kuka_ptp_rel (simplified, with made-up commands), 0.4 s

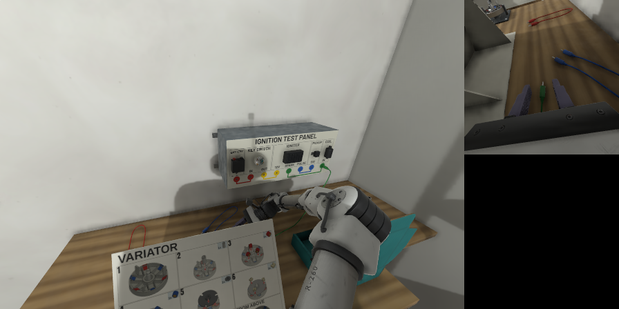R joints 51 113 -138 85 7 69 -126, 724 -54 52, -16 80 -57, 98 20 1, 43. Torso joints 665. Base. Camera 262 -6 631, 91 -6 -41, -7 -100 0

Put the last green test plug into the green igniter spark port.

PTP_REL {A1 -1.02, A2 -2.27, A3 0.46, A4 -1.90, A5 -2.92, A6 1.84, A7 -0.70}
GRIP(27.8)
